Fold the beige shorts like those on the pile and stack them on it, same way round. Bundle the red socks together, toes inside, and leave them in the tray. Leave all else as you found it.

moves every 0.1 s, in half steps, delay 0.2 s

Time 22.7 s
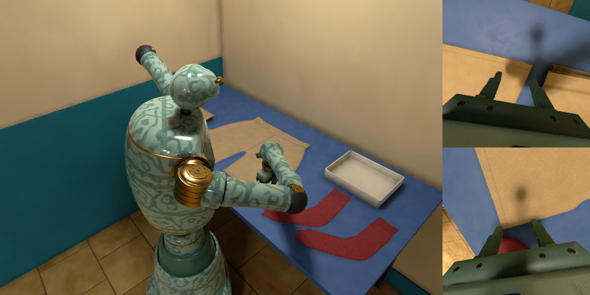C537 R544736480500600500576500565060e550673409 L448732587500600500435500576060e410615575

R502520501 L498534493
R499518502 L500532494e500530515
R502514501 L499526496e498526512
R500510500 L499518496
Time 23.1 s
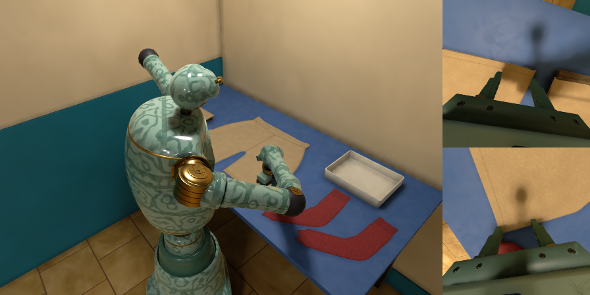C537 R544741480500600500576500564060e549676409 L447739586500600500435500576060e411621579

hold
hold
R500498500
hold
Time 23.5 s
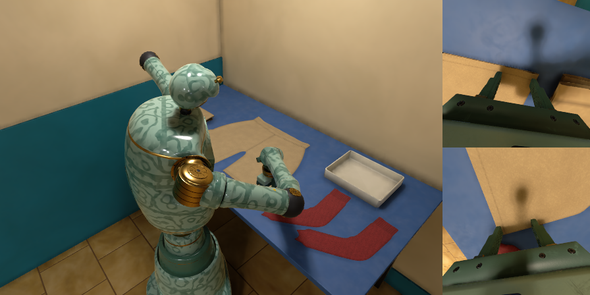C537 R545742481500600501576500564060e549677409 L447742585500600500435500576060e411625581

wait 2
R500502500 L500500500
L500502500
R498504499 L500504500
hold
R500504500 L498502499
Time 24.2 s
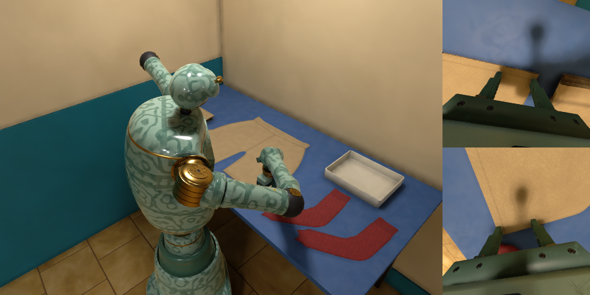C537 R545743481500600501576500564060e549677409 L447743585500600500435500576060e411625581

R500504500 L498502499
L500502500
R498502499 L500502500
hold
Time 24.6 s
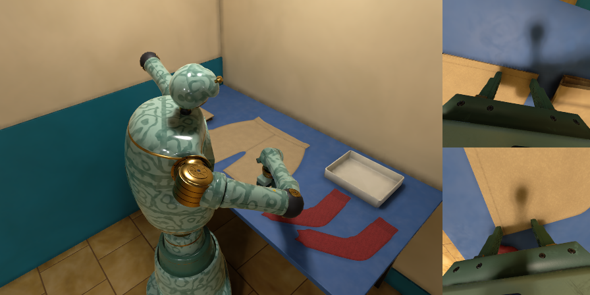C537 R545744481500600501576500564060e548678409 L447744585500600500435500576060e411625582

hold
R500500500
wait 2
L500500500
R500502500 L500502500
hold
L500502500
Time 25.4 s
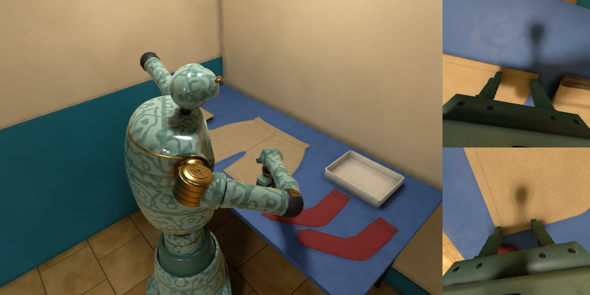C537 R545744481500600501576500564060e548678409 L447744585500600500435500576060e411626582

L500502500
R500502500 L500502500
L500502500
L500504500
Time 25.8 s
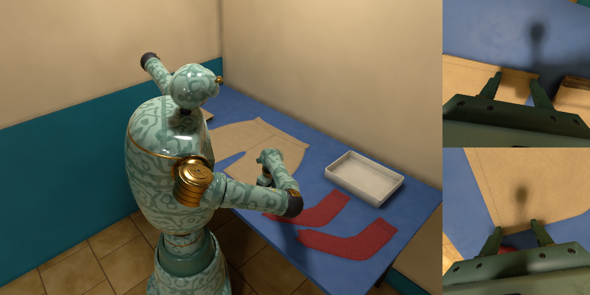C537 R545744481500600501576500564060e548678409 L447744585500600500435500576060e412626582

R497504497 L497504497
R494504494 L494502494
R490502493 L490502493
R486502490 L486502491
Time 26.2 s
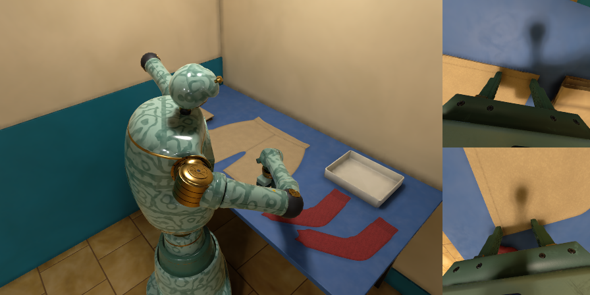C537 R544744481500600501576500564060e548678409 L447745585500600500435500576060e412626582

R485502487 L485502489
R483504486 L483502488
R483504486 L481502488
R481502486 L479502485
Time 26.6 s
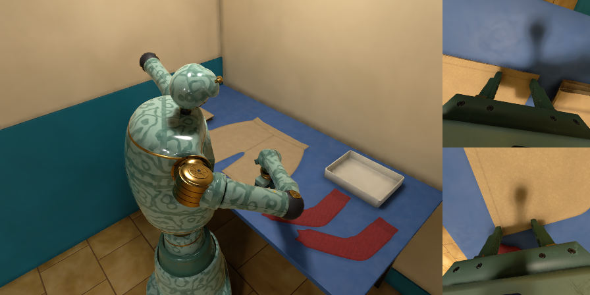C537 R542744479500600501576500564060e548678407 L445745583500600500435500576060e410626581

R479502485 L477502485
R478504483 L477502485
R478502483 L477502485
R478502483 L477502485
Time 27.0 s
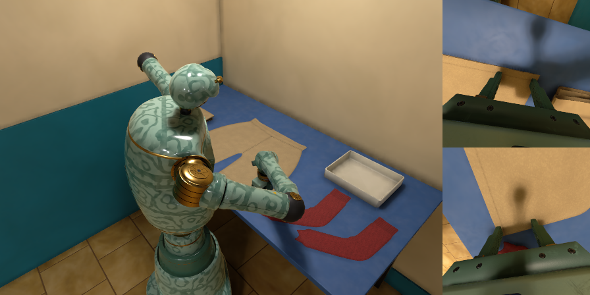C537 R538744476500600501577500564060e548678405 L441745581500600500435500576060e408625579

R478504483 L476502484
R478502483 L476502484
R478502483 L476502484
R477504485 L478502483
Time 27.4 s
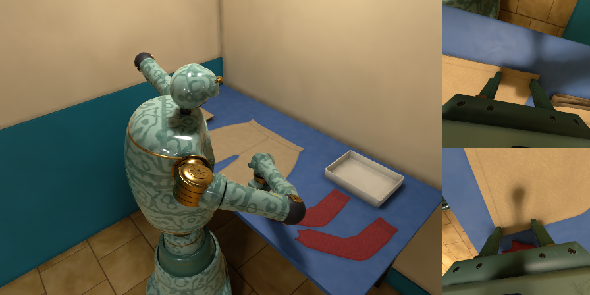C537 R534744473500600501577500564060e549678402 L437745578501600500435500576060e405624576

R477504485 L477502485
R480502483 L479502485
R480502483 L479502485
R481504486 L481502486
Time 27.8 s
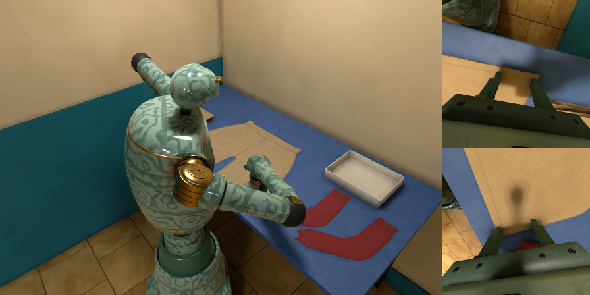C537 R530744470500600501577500564060e548678400 L433745575501600500435500576060e402623573

R483504488 L481502488
R485502487 L483502488
R487502488 L486502491
R488504490 L488502492
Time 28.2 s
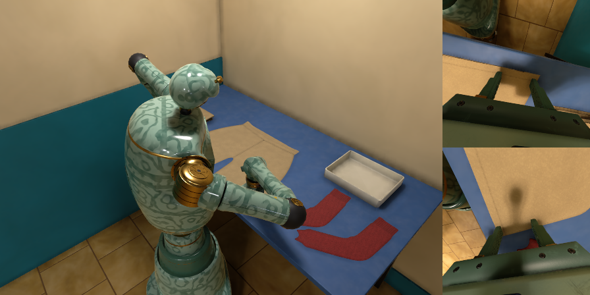C537 R527744468500600501577500564060e548679399 L430745572501600500435500576060e401623571

R490504493 L490502493
hold
hold
hold
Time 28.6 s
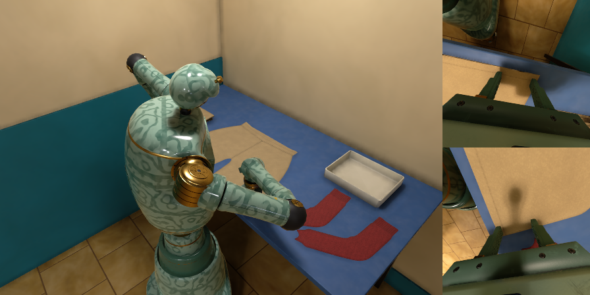C537 R525744466500600501576500564060e548679398 L427745571501600500435500576060e399623570

L503484505e519480508
L508468509e536458513
L514458509
L518458510499502502500
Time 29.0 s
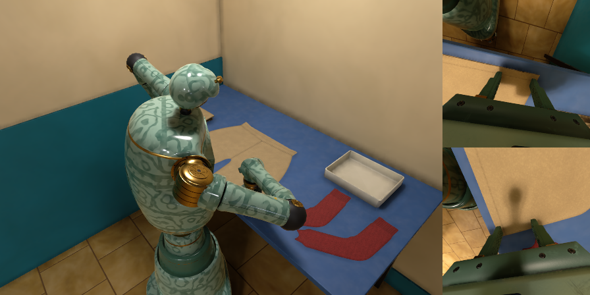C537 R524744466500600501576500564060e548679398 L427744571500600500435500576060e401621570

L519464512499504502500
L522474517500506500500
L529480521501512498500
L537484524500516500500
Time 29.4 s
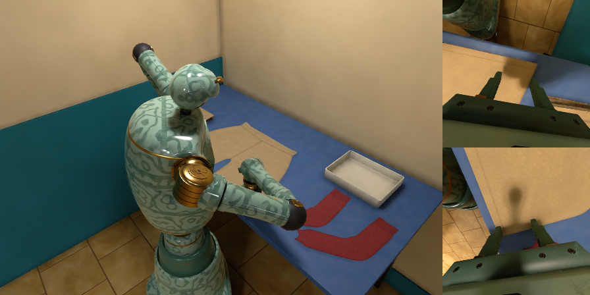C537 R524744466500600501576500564060e548679398 L431735573499600499436500577060e409611572

L546486527500518500500
L552486528500520500500
L559484533500522500500e556486521
L567486535500522500500e560488523
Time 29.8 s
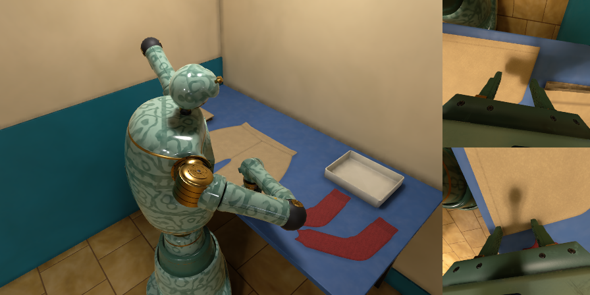C537 R524744466500600501576500564060e548679398 L440732579499600499445500584060e422606578

L574488537501522498500e564490522
L581488537501524498500e551498518
L584488540501524498500e531508516
L586490539501524498500e519518518
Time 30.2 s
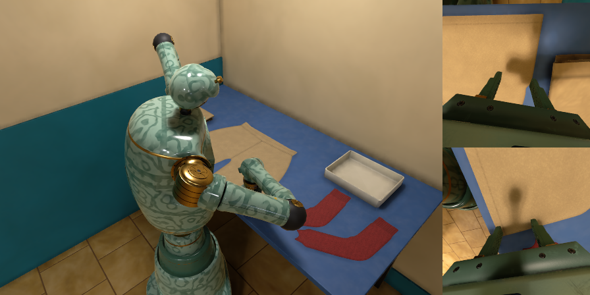C537 R524744466500600501576500564060e548679398 L454729586499600499460500591060e435604582

L589492536500524500500e516526522
L593492533500524500500
L590494528500526500500
L585494522501526498500
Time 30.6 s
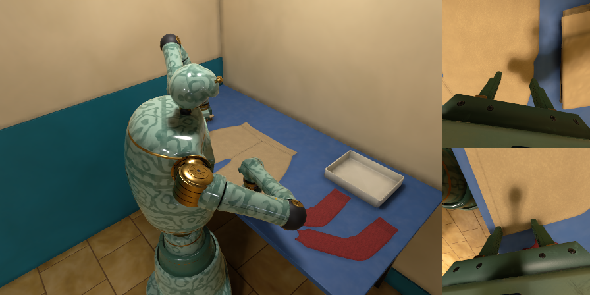C537 R524744466500600501576500564060e548679398 L472727594499600500477500597060e439610586

L579496514501526498500
L575498506500526500500
L571500499500524500500
L569500492501524498500
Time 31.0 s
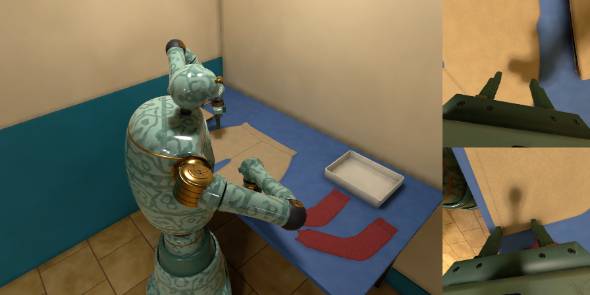C537 R524744466500600501576500564060e548679398 L488726598499600500493500600060e442616590

L569502488501524498500
L572502484500522500500
L575504479500522500500e514600523
L574504477500522500500e499658516
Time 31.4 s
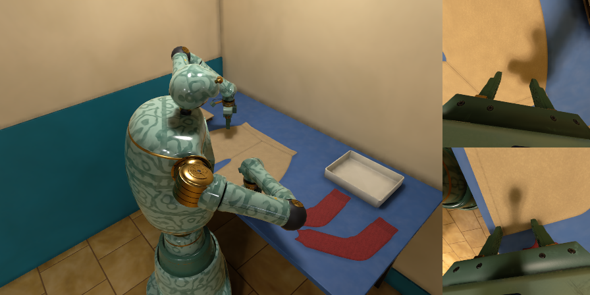C537 R524744466500600501576500564060e548679398 L505726596499600500513501599060e448630596

L567504479501520498500e502698501
L567502481501518498500
L565506478500518500500
L576504469502522501500
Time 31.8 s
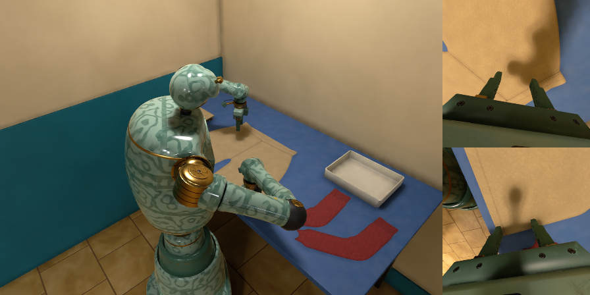C537 R524744466500600501576500565060e548679398 L518727592499600499527501596060e448656598

L580506464502522499500
L579506461501520498500
L575506460501520498500
L575506460502520501500
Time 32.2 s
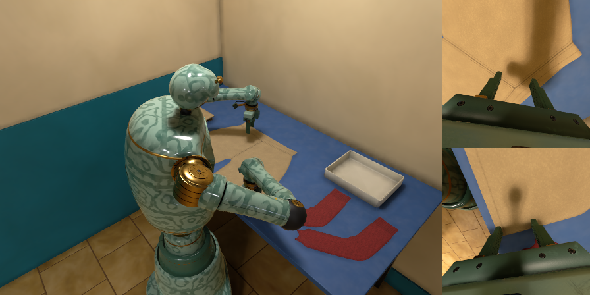C537 R524744466500600501576500565060e548679398 L533728587499600499540501592060e461678593

L573508460500520500500
L570508457501520498500e572528457
L565508457501518498500
L563508457501516498500
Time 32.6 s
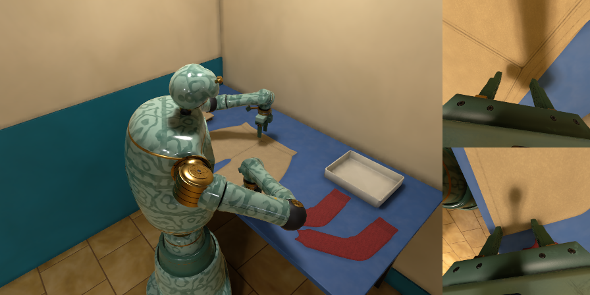C537 R524744466500600501576500565060e548679398 L550730577498600499555502584060e481687583

L562510456501516498500
L560510456501516498500
L555510458501514498500
L552510459501514498500
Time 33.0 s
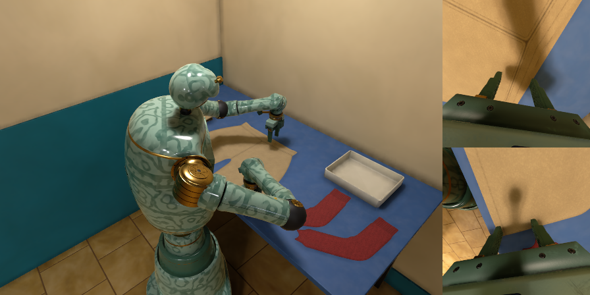C537 R524744466500600501576500564060e548679398 L562732569499600499563501577060e491689576

L550508461501514498500
L545508462501512498500
L541510462500510500500
L538508466500510500500
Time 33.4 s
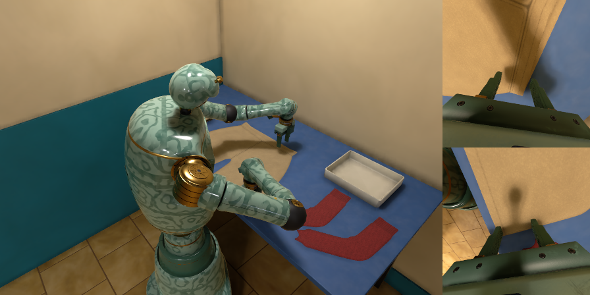C537 R524744466500600501576500564060e548679398 L573734561499600500571501570060e502689567

L528504475501508498500
L512502489
hold
hold
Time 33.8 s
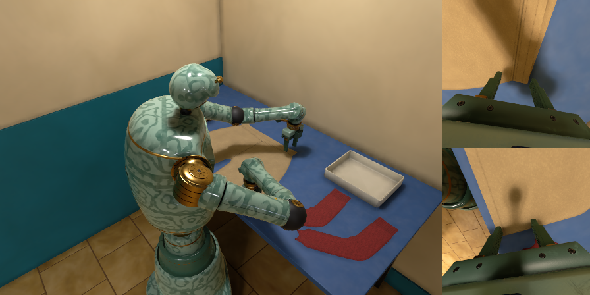C537 R524744466500600501576500565060e548679398 L581735553499600500576501565060e510688559

R499502498498500499497
hold
R500504500500500500497
hold
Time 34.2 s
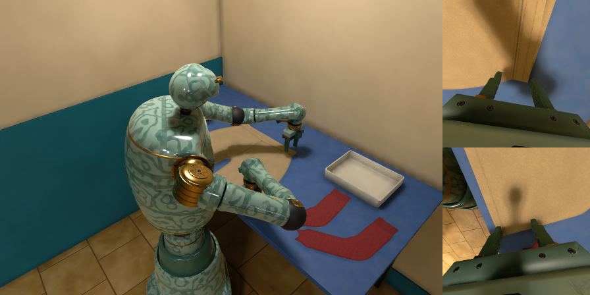C537 R524744466500600500576500565058e548679398 L581735553499600500576501565060e510688560

R499504498500500500497
hold
R499504498500500500497
hold
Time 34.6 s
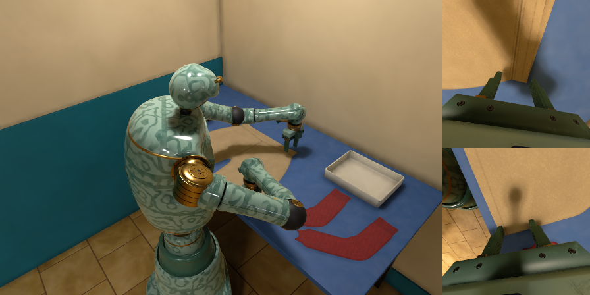C537 R524744466500600501576500565053e548679398 L581735553499600500576500565060e510688560

R501502498500500500497
hold
R500504500498500499497
hold
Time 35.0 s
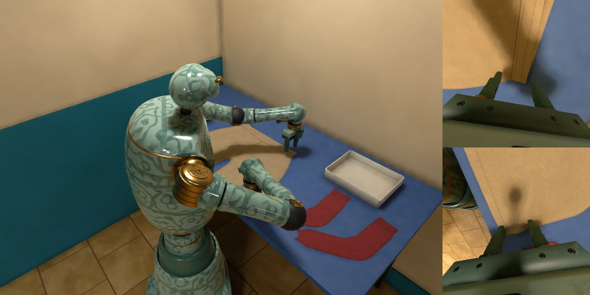C537 R524744466500600501576500565048e548679398 L581735553499600500576500565060e510688560

R499504498500500500497
hold
R499504498500500500497
hold
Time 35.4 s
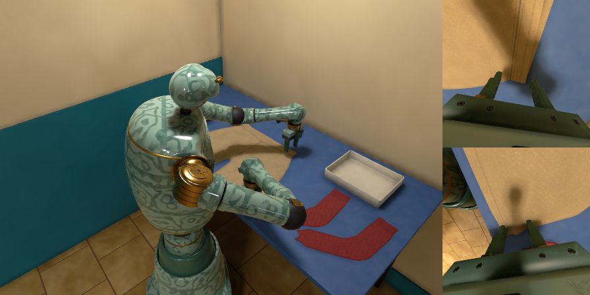C537 R524744466500600501576500565043e548679398 L581735553499600500576500565060e510688560

R501504498498502499497
hold
R501502498500500500497
hold
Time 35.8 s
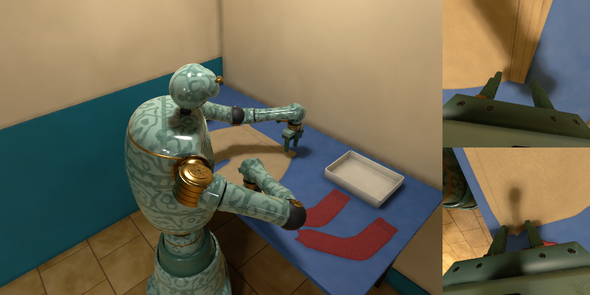C537 R524744466500600500576500565038e548679398 L581735553499600500576500565060e510688560

R499504498500500500497
hold
R499504498498500499497
hold
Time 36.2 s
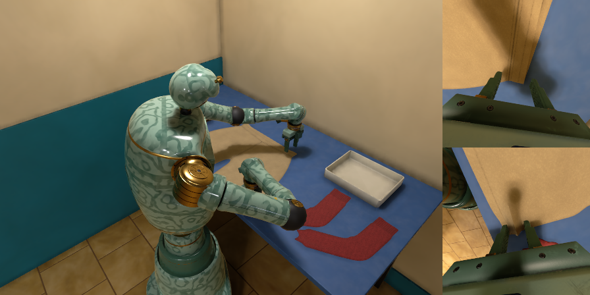C537 R524744466500600501576500565032e548679398 L581735553499600500576500565060e510688560

R501504498500500500497
hold
R501504498500500500497
hold
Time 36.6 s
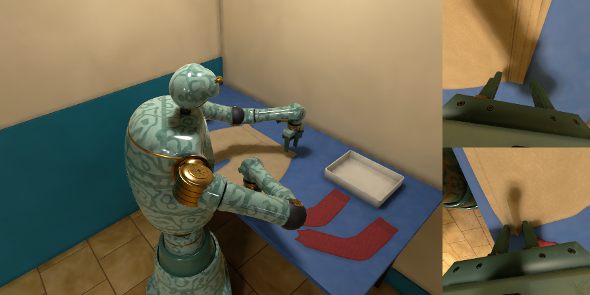C537 R524744466499600501576500565027e548679398 L581735553499600500576500565060e510688560

R500504500499500498497
hold
R499504498500500500497
hold
